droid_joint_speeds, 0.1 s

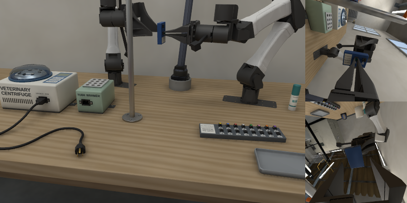R joints 27 -38 144 -20 28 6, 224 -44 271, 1 100 3, -100 1 5, 75. L joints 43 -40 152 -24 43 -88, 234 12 270, 0 -100 1, 3 1 100, 7. Camera 1070 279 382, -86 -33 -38, -36 93 0

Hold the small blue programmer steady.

[0.13, 0.09, -0.04, 0.07, 0.11, -0.08, 0.00, 0.00, 0.00, 0.00, 0.00, 0.00, 0.00, 1.00]
